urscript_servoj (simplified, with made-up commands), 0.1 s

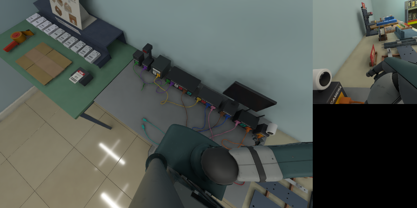R joints 53 68 125 -72 69, 383 -367 81, 79 -12 -60, -19 -98 -6, 71, tips 15 -12 123, 15 103 124, 6 44 75. Torso joints 778. Base. Head 31 69. Camera -12 202 903, 31 19 -93, 52 -85 0
servoj([0.9248, 1.1864, 2.1806, -1.2599, 1.2001])
rq_move(66)
set_thumb([0.015, -0.012, 0.123])
set_index([0.015, 0.103, 0.124])
set_middle([0.006, 0.044, 0.075])
set_torso([0.778])
set_base([0.000, 0.000, 0.0000])
set_head([0.5466, 1.1997])

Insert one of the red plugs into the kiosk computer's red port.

servoj([0.9098, 1.1565, 2.2152, -1.2311, 1.2138])
rq_move(115)
set_thumb([0.015, 0.004, 0.123])
set_index([0.015, 0.090, 0.125])
set_middle([0.006, 0.043, 0.074])
set_base([0.000, 0.000, 0.0001])
